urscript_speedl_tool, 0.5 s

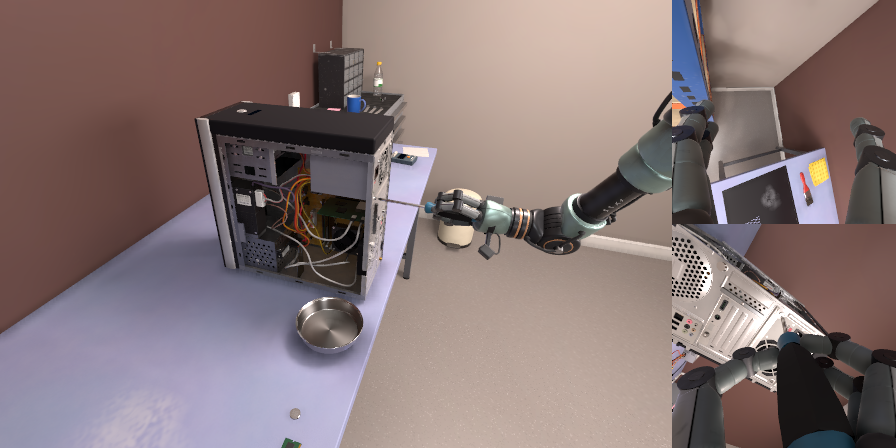R 196 345 628, -95 -4 31, -18 -77 -62, 10, tips 0 -11 128, 12 21 130, -12 11 127. L -423 -46 -549, -61 73 -30, -76 -43 49, 126, tips 0 75 145, 12 -74 147, -12 -74 147. Camera 631, 0 52 85, 100 -1 0

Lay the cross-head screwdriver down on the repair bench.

speedl(in_tool([0.000, -0.001, 0.016, 0.00, 0.00, 0.00]), a=5) # right
rq_move(255) # right
set_thumb([0.000, 0.000, 0.000]) # right
set_index([0.000, 0.000, 0.000]) # right
set_middle([0.000, 0.000, 0.000]) # right
speedl(in_tool([0.000, 0.000, 0.000, 0.00, 0.00, 0.00]), a=5) # left
rq_move(0) # left
set_thumb([0.000, 0.000, 0.000]) # left
set_index([0.000, 0.000, 0.000]) # left
set_middle([0.000, 0.000, 0.000]) # left
